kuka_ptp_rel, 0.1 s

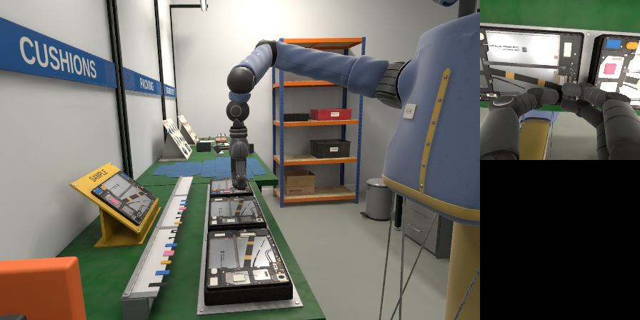R joints 117 44 -122 125 -69 8 -104, 625 -238 876, 0 0 -100, 0 -100 0, 3, tips 0 -14 158, 15 12 159, -15 12 160. Torso joints 602. Base. Camera 692 769 1163, -7 -98 -18, -100 7 -3

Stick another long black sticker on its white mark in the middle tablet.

PTP_REL {A1 -0.66, A2 -0.02, A3 -0.17, A4 -0.30, A5 0.27, A6 -0.61, A7 -0.27}
GRIP(1.4)
